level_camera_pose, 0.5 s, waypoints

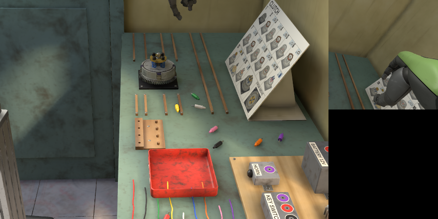R 89 568 1566, 31 93 20, 65 -36 66, 25, tips 15 18 125, 16 73 126, 6 44 75, -10 40 66. Base. Camera 814, 2 53 85, 100 -3 0
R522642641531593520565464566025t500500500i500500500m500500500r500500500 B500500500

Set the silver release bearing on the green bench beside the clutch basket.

R522653629530595506594469515008t500509500i500492500m500500499r500501500
